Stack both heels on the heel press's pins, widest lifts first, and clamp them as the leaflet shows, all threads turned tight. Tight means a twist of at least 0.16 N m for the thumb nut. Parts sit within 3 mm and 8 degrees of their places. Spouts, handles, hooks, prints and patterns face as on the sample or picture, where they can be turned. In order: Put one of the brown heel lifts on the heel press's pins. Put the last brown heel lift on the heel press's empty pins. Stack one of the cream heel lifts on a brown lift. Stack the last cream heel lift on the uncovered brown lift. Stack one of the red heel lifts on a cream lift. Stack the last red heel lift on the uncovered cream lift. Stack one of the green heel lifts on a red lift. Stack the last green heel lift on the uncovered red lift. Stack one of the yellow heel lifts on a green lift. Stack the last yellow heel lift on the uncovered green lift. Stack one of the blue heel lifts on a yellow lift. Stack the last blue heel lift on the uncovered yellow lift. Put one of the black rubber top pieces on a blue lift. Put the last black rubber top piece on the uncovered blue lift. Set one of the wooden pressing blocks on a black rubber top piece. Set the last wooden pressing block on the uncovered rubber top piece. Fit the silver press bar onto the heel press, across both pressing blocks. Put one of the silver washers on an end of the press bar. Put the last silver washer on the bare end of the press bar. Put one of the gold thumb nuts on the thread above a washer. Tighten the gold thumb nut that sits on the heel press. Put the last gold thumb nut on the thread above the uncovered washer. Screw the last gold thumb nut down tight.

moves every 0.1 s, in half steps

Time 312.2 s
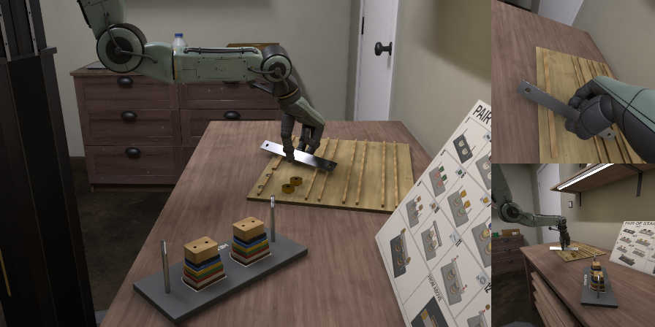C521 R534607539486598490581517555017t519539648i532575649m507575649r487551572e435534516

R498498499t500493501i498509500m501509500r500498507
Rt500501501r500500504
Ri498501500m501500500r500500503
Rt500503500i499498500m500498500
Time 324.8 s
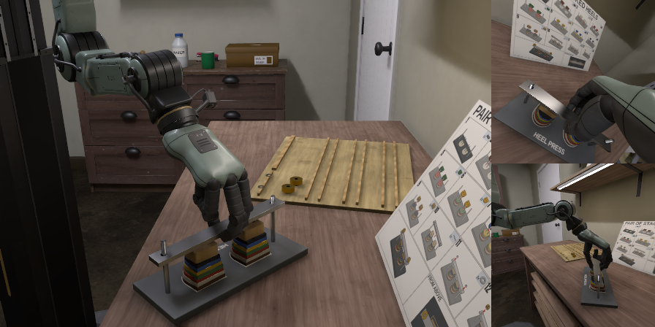C521 R492592418501600501567500426022t519536648i530578650m508577650r486551567e416536506

R500482500t501521493i499488496m499487494
R501484498
hold
R500498500
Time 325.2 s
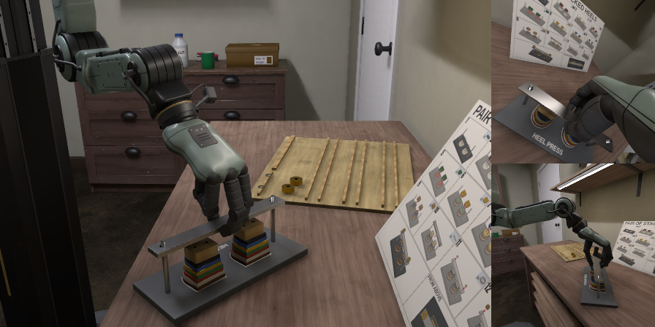C521 R492590418501600501567500426022t519535648i531577650m507577650r486551567e416536505

R500504500
R500506500
R498506499
R498504499
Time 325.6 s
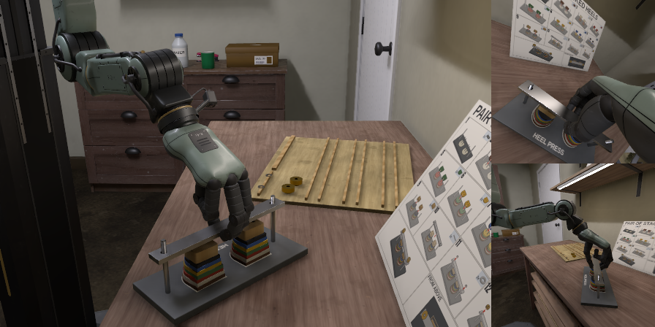C521 R492592418501600501567500426022t519535648i531577650m507577650r486551567e416536505

R499504502
R499504502
hold
R500502500
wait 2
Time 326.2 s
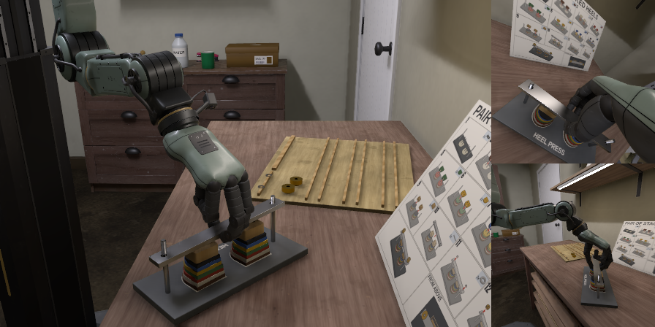C521 R492593418501600501567500426022t519535648i531577650m507576649r486551567e416536505

R499492502
R499484502
R500482503
R500484503
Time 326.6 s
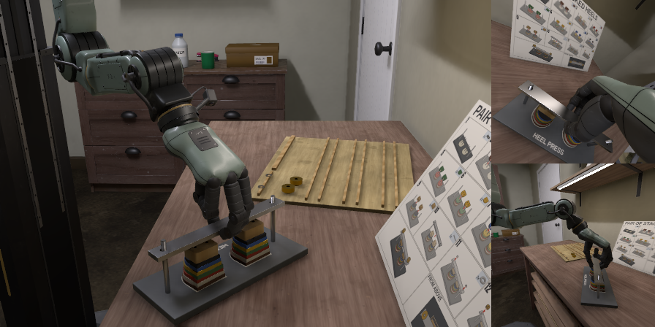C521 R492591418501600501567500426022t519535648i531577650m507577650r486551567e416536506

hold
R499498502
R499504502
R499506502
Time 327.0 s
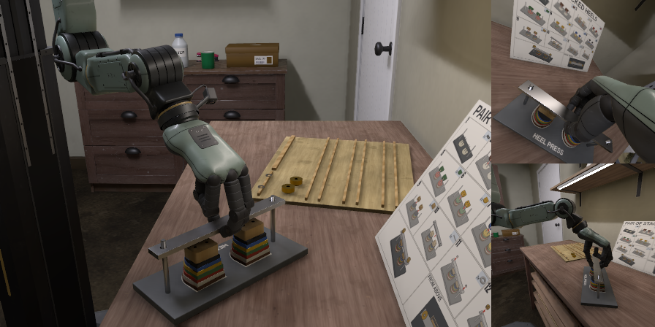C521 R492591418501600501567500426022t519535648i531577650m507577650r486551567e416536506

R499506502
R499506502
R499508502
R499510502
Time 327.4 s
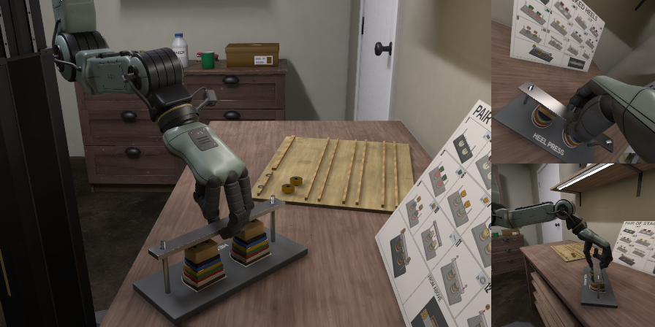C521 R492592418501600501567500426022t519535648i531577650m507576649r486551567e416536506

hold
R499510502
hold
hold
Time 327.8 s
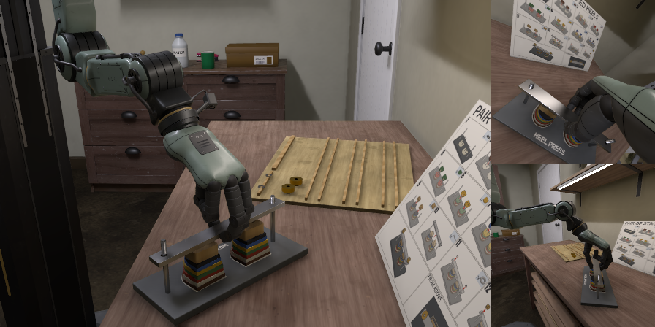C521 R492593418501600501567500426022t519535648i531577650m507577649r486551567e416536506

R499504502t500512497i499495499m500494498
Rt500499500i500499500m500499500
Ri500501500m500501500
Rt500499500
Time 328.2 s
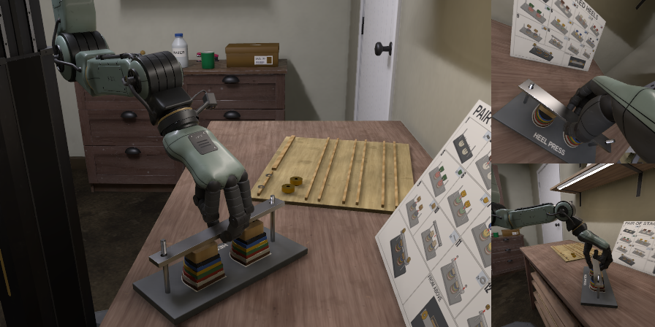C521 R492593418501600501567500426025t519533648i531578650m507578650r486551567e416536506

Ri500501500m500501500
Rt500499500i500501500m500501500
Rt500495500i500505500m500505500r500500501
Rt500493500i500507500m500507500r500498506
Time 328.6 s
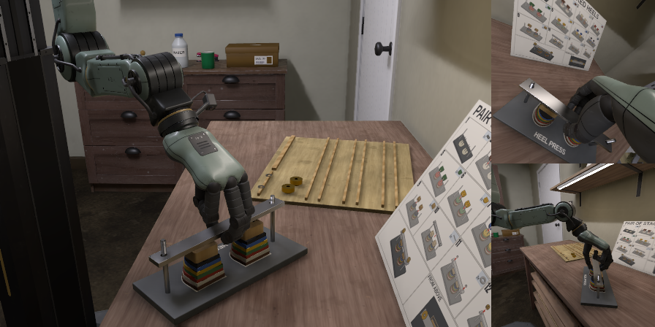C521 R492594418501600501567500426032t519531648i531582650m507581650r486551568e416536506

Rt500495500
Ri500502500r500499506
Rm501500500r500499506
Rr500499506
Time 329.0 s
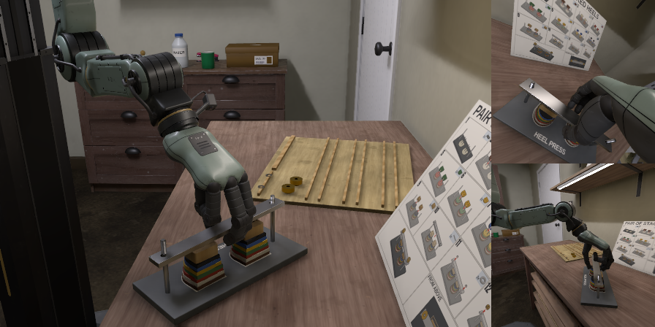C521 R492594418501600501567500426039t519527648i531585650m508586650r487549576e416536506

hold
hold
R499498502r500500501
R498498506
R496500505
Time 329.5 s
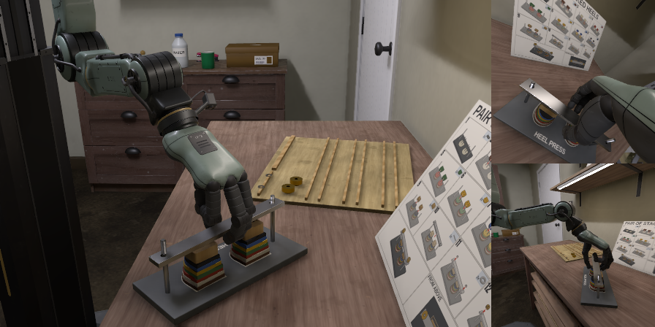C521 R492593419501600501567500426039t519527648i531585650m508585650r487548580e416536506

R497500503
R499500502
R499500502
R499500502
R499500502
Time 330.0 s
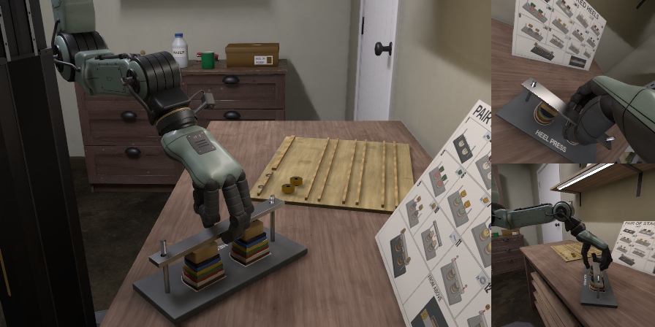C521 R491593419501600501567500426039t519527648i531585650m508585650r487548580e415536507

hold
R499500502
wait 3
R500496500
R500494500m499500500
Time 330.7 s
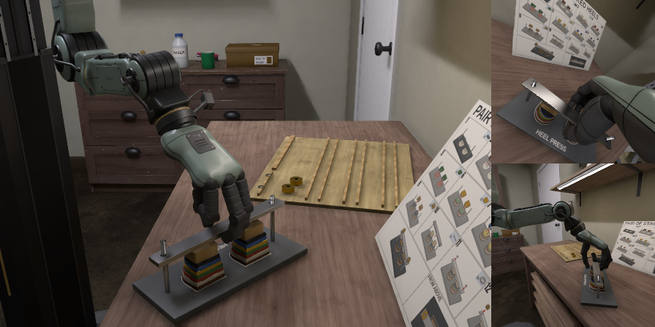C521 R491593420501600501567500426040t519527648i531586650m509586650r487548580e415536507

R499494502
Ri499499500
R497500503
Rm501499500
Ri500498500
R497500503
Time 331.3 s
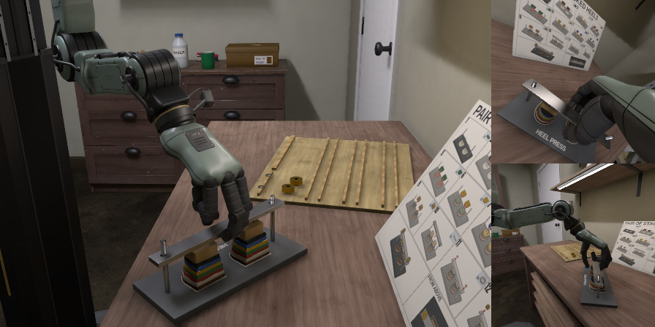C521 R491593420501600501567500426040t519527648i530586650m508586650r487548580e415537507

Ri500497499m500498499
hold
Ri500496499m500497499
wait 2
R503502497i500495499
R507504492m499497499
R509504489i500496500m499497499
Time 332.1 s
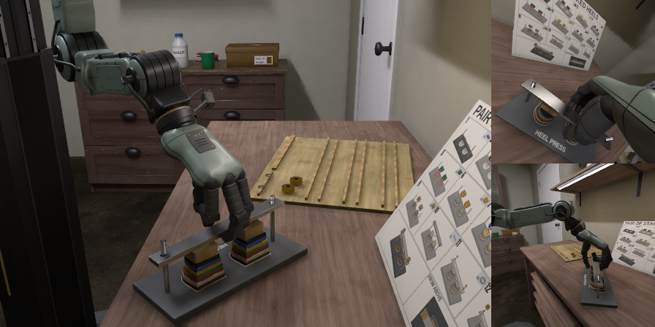C521 R491593419501600501567500426038t519527648i531583649m508584649r487548580e415536507

R511502488m499500500
R508500491i500502501m500501501
R505500494i500503500m501502501
Ri500503500
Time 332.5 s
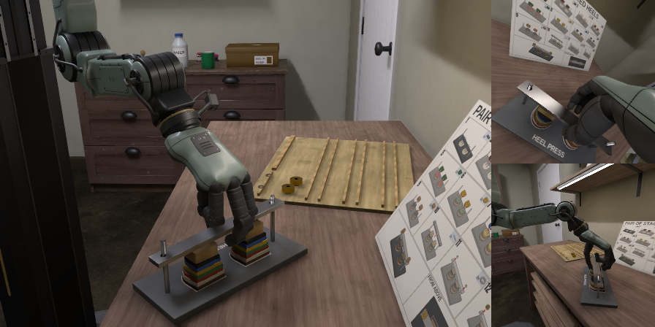C521 R493594417501600501567500426038t519527648i531583650m508584650r487548580e417536504

R503498500m500501500
R503498500
R504500498
hold
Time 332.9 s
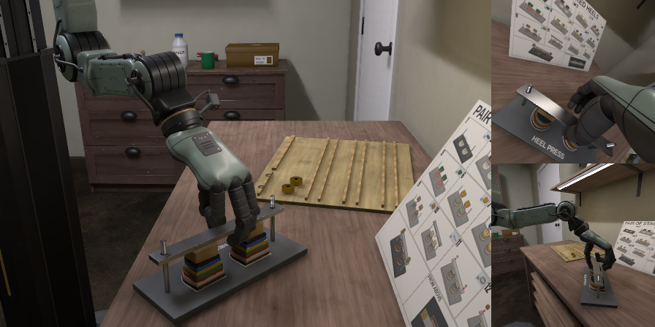C521 R493593417501600501567500426040t519526648i531585650m508585650r487548580e417536504

Rt501501500
R503500500
Rt501502500
R501500498
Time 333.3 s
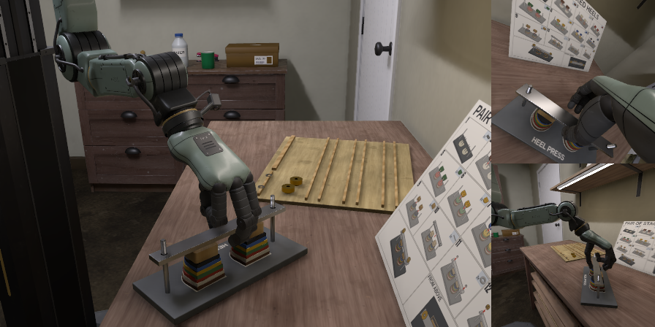C521 R494593417501600501567500426040t519526649i531585650m508585650r487548580e417536504

Rt501503500
hold
hold
Rt501499500i500504500m500504500
Rt501495500i500507500m500506500
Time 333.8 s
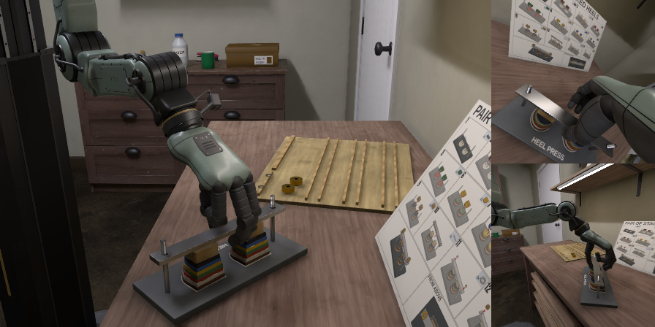C521 R494593417501600501567500426041t519526649i531586650m508586650r487548580e418536504

Rt501495500
Rt500496500m500503500
hold
hold
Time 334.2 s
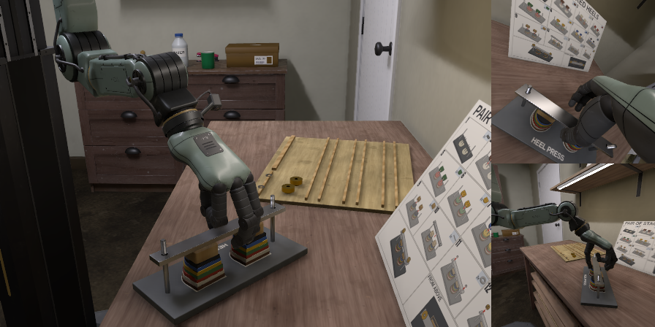C521 R494593417501600501567500426052t520521649i531592650m508591650r487548580e418536504

R500494500
R500482500
R502470501500502500500
R500464506500504500500
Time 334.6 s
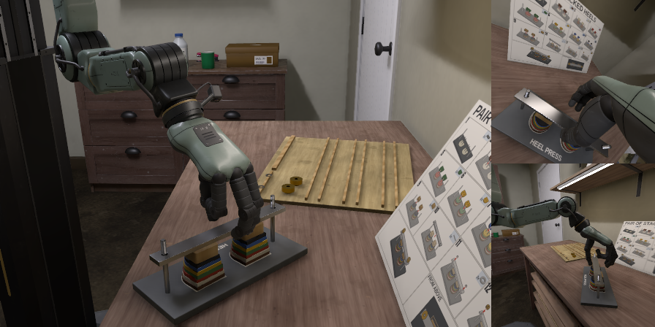C521 R494589417501600501566500425052t520521649i531592650m508592650r487548580e418536504

R502464510500508500500
R502470515500516500500
R504474522499522502500
R508474528499528502500
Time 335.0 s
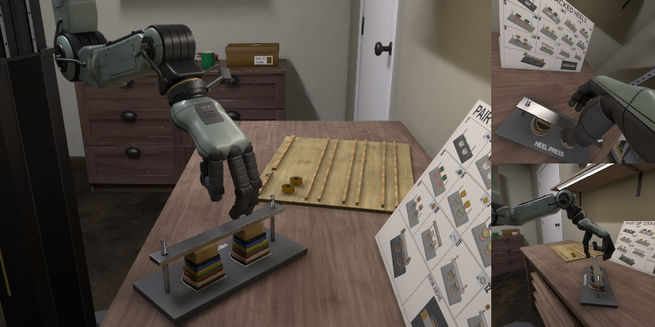C521 R495582421501600500555500417052t520521649i531592650m508592650r487548580e417536506

R508476531502530501500
R506482529502530501500
R506488527499526502500
R506494521499522502500
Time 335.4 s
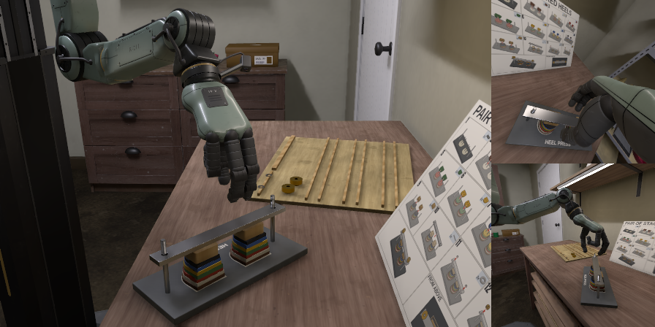C521 R496578427500600500536499407052t520521649i531592650m508592650r487548580e416537509

R504500514502516501500
R503506508502508501500
R502508504500504500500
R500506503
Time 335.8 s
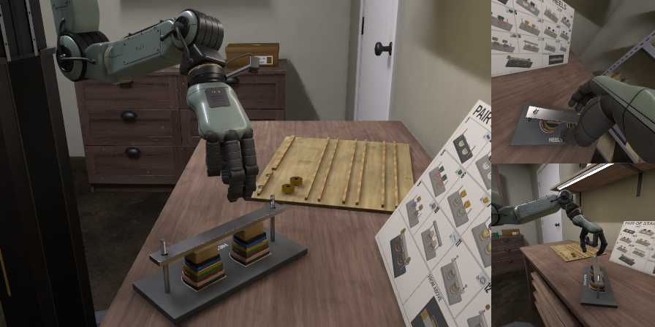C521 R496579429500600500530500404052t520521649i531592650m508592650r487548580e416537509

R499504502
hold
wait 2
Rt499499500i499502501m500499500
Rt499492501i497510502m499488494
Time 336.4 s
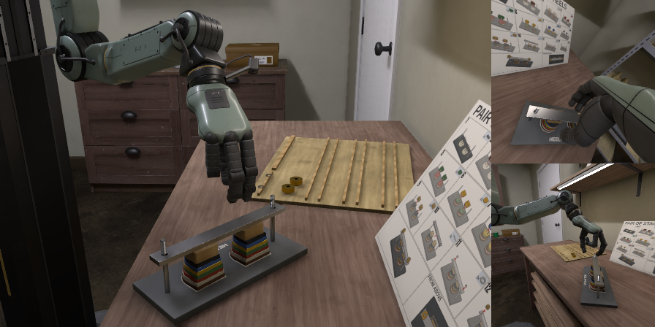C521 R496580429500600500530500405053t520520649i530593650m508591650r487548580e416537509

Rt499480502i495519502m498473477
Rt500476500i492527499m499465455
Rt500476498i493523497m501475451
Rt501484497i494513497m501489470
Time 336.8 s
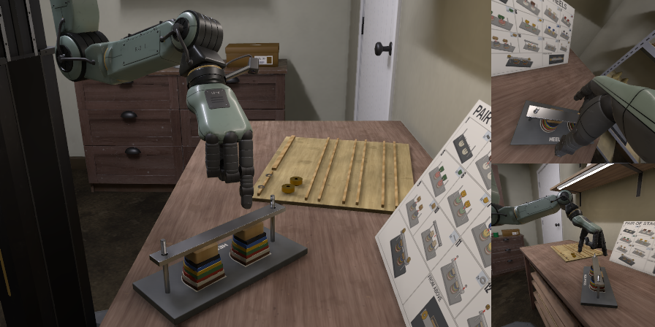C521 R496580429500600500530500405077t519492649i522622650m507553600r487548580e416537509

Rm501497488
Rm501499493
Rt500499500
R500494500t500507501i500497501
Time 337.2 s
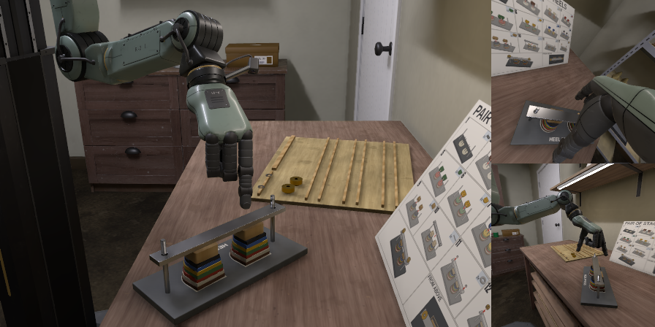C521 R496580429500600500530500405082t520487647i520624649m508552590r487548580e416537509

R500482500t500511501i500494501
R502474504500502500500t500513501i500491501
R504474514500504500500i500490500
R506484532500508500500t500507501i500490500
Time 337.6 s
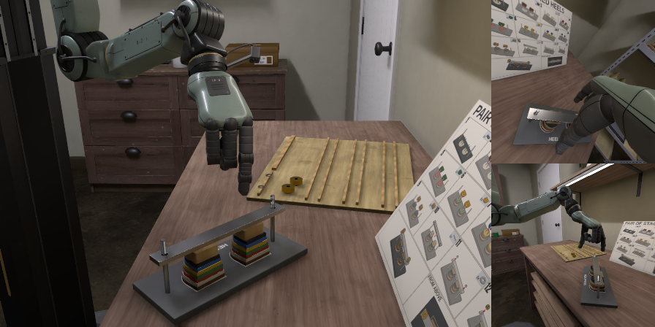C521 R497574431500600500528500404061t520501651i520612650m508552590r487548580e417537509

R509496550500512500500t500503499i500490500
R515508568500516500500t499502498i499489497
R517520584502520501500t500505499i500489491
R519530591502522501500t500507499i501490486
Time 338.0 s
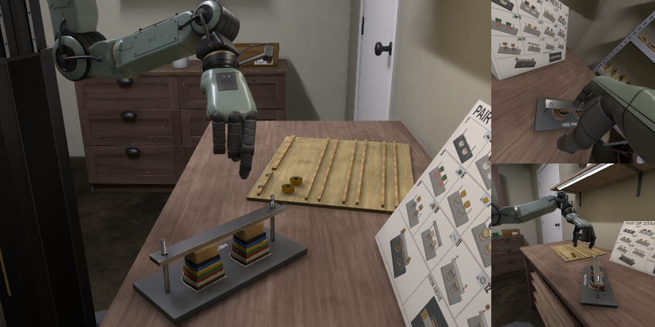C521 R500577448500600499514499401049t520506649i520597644m508552589r487548580e414537512

R519534594502524501500t500508496i502491484
R521536595503524500500t500510489i502491489
R521538595503524500500t502511482i502491494
R522542594503522500500t502510484i501490499
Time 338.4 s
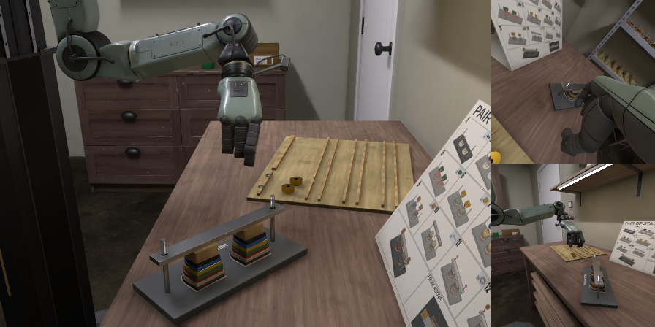C521 R504585469500600499495499400029t521520635i522585630m508552589r487548580e416537513

R522544594503522500500t502509490i501495500
R519546591503522500500t500509496i500496500
R518546585503522500500t500509499i500498500
R515548574502518501500
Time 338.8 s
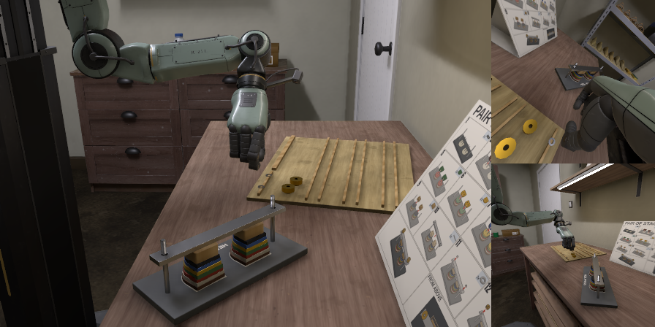C521 R508595488501600499479499402016t522531629i523579630m508552589r487548580e423536514

R512546559503514503500t500502500
R508538539504510501500t500501500
R503526518
R502516507i500497499m500500499r500500499
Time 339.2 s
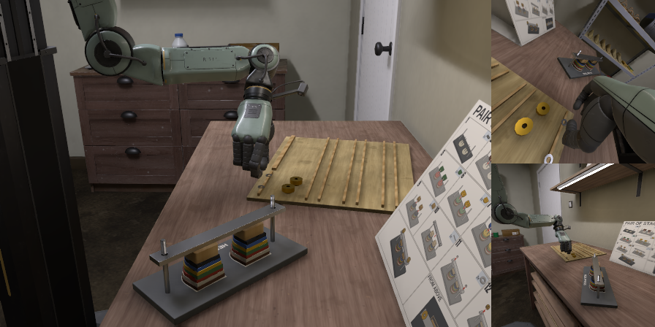C521 R509603496500600499473499404014t522533629i523579631m508552589r487548580e429535516

R502508501t500501500i500500499m500501500r500500501
R500504500i500501500r500500501
R500502500r500500501
R500500500500502500500
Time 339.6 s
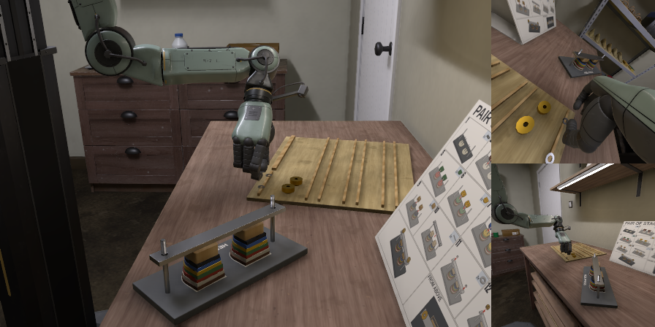C521 R509604496500600500473500404013t522534629i523579630m508553589r487548580e429535516

R500500500
hold
hold
R500512500
R500524500
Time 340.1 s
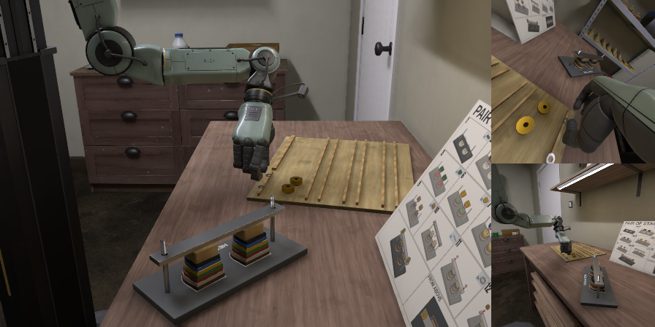C521 R509605496500600500472500404013t522534629i523579630m508553589r487548580e429535516

R500530500
R500528500
R499522502
R500516500
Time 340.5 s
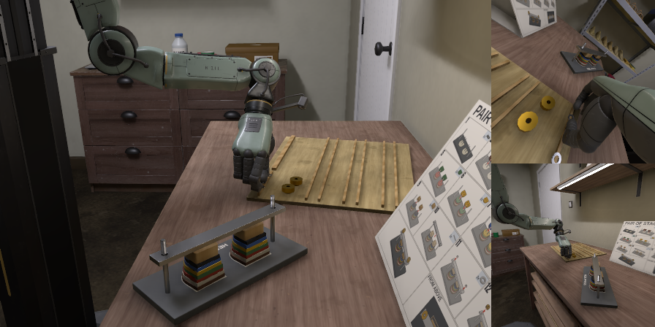C521 R509611496500600500472500404013t522534629i523579630m508553589r487548580e430535516

R500508500
hold
Ri500500501
hold
Rt501502500i500499501
R500502500t500505500i500496501
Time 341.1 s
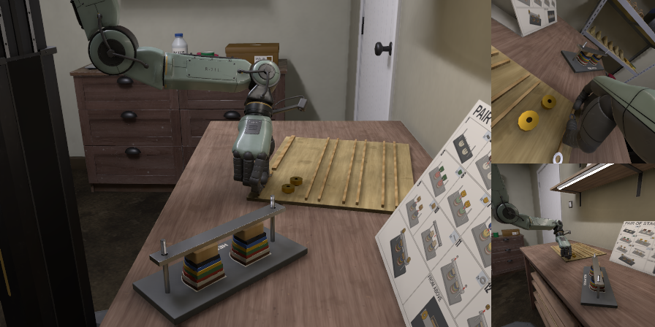C521 R509612496500600500472500404013t522534629i523579630m508553589r487548580e431535516

R500500500
Ri501495500
Ri501495500
Rt500501500i500495500
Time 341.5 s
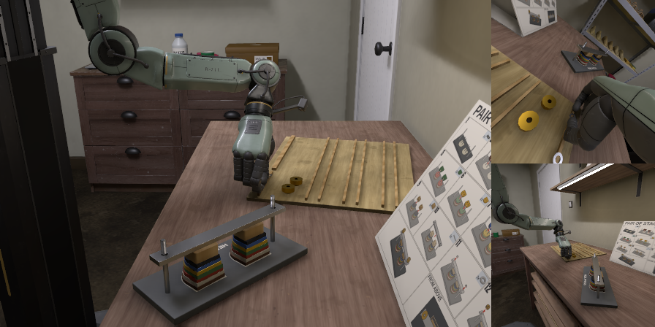C521 R509612496500600500472500404005t522539629i524573630m508553589r487548580e431535516

Rt500501500i500495500
Rt500502500i500495500
Rt500503500i500495500
Rt500501500i500498500
